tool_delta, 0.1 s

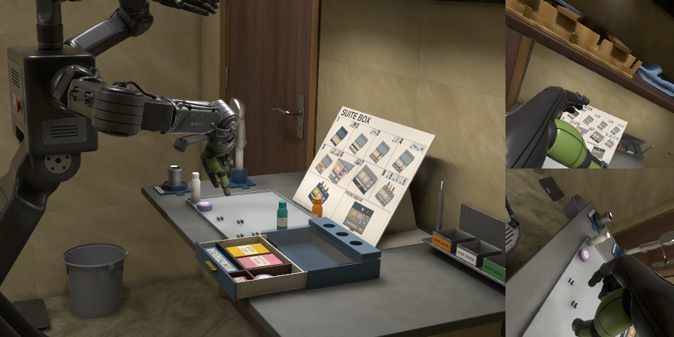R -70 480 1656, 28 95 13, -43 0 90, 35, tips 15 12 124, 15 80 125, 7 44 74, -10 40 66, -21 39 59. L -138 49 1838, 65 39 -65, -71 2 -70, 96, tips 15 12 123, 21 -106 124, 4 -106 125, -13 -107 122, -28 -104 102. Camera 598, 0 25 97, 100 -2 0

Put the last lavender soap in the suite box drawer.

R494554509498500500501t500500500i500500500m500500499r500500499l500500500 L500500500500500500500
